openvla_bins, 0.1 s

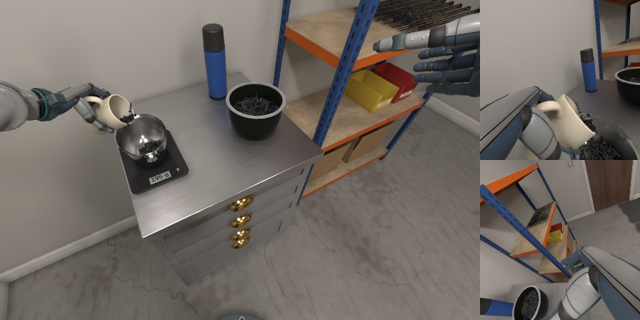R 234 -149 323, -52 -24 82, 85 -7 52, 93, tips 15 -10 122, 21 103 119, 4 105 123, -13 105 119, -28 101 98. L -335 -119 605, 43 39 81, 6 89 -45, 69, tips 15 -3 124, 21 -89 122, 4 -86 123, -13 -86 120, -28 -85 106. Camera 571, 0 -64 -77

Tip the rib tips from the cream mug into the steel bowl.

128 128 128 128 128 128 255 128 128 128 128 128 128 128 128 128 128 128 128 128 128 128 128 125 125 128 138 120 148 128 128 128 128 128 128 128 128 128 128 128 128 128 128 128
